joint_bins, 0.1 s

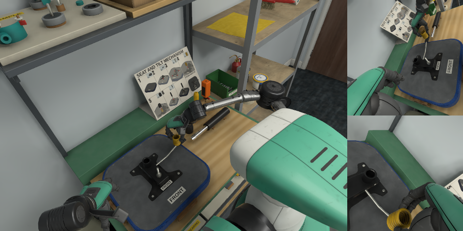R joints 98 43 -85 113 65 -74 55, 504 -61 245, -1 -1 -100, 95 30 -2, 28, tips 15 23 124, 24 66 126, 6 66 125, -10 43 56, -22 42 51. L joints 96 96 -50 115 121 -90 -16, 343 338 418, 1 0 -100, -70 71 -1, 96, tips 15 12 123, 21 -106 124, 4 -106 125, -13 -107 122, -28 -104 102. Torso joints 270. Base. Camera -8 368 1027, 55 -46 -69, -69 -72 -8

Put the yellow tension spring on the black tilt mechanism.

128 115 129 121 127 128 129 35 128 128 128 128 128 128 128 128 128 128 128 128 128 128 128 128 128 128 128 128 128 128 255 128 128 128 128 128 128 128 128 128 128 128 128 128 128 128 128 128 128 128
